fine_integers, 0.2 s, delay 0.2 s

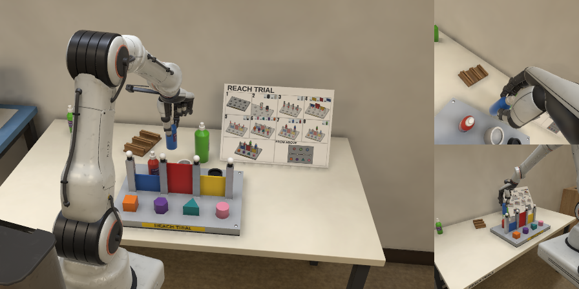R 698 87 962, 2 1 -100, 98 17 2, 30, tips 22 40 176, 35 90 178, 9 91 178, -15 61 79, -31 59 72. Base. Camera -462 -430 1736, 80 24 -56, 30 -95 2
69757,8740,96245,20165,24004,288,2958,2205,3975,17609,3461,9005,17777,946,9119,17780,-1473,6068,7926,-3107,5929,7224,0,0,0

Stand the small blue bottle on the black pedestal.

68470,-584,97382,18599,25335,173,1501,2487,7247,16481,3166,7353,17261,846,7416,17079,-1512,6125,7880,-3034,5918,7226,6,15,0
